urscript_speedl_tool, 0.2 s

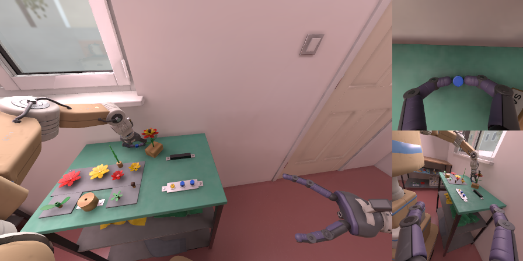R 261 363 162, -94 22 27, 23 -19 95, 126, tips 0 -74 146, 0 74 147. L -344 530 555, -9 91 40, 97 0 22, 22, tips 0 20 130, 0 -19 131. Base. Camera 531, 0 60 80, 100 0 0

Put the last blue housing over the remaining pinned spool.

speedl(in_tool([0.000, 0.000, 0.000, 0.00, 0.00, 0.00]), a=5) # right
rq_move(0) # right
set_thumb([0.000, 0.000, 0.000]) # right
set_index([0.000, 0.000, 0.000]) # right
speedl(in_tool([0.000, 0.000, 0.000, 0.00, 0.00, 0.00]), a=5) # left
rq_move(224) # left
set_thumb([0.000, -0.008, 0.000]) # left
set_index([0.000, 0.015, 0.000]) # left
set_base([0.000, 0.000, 0.00])
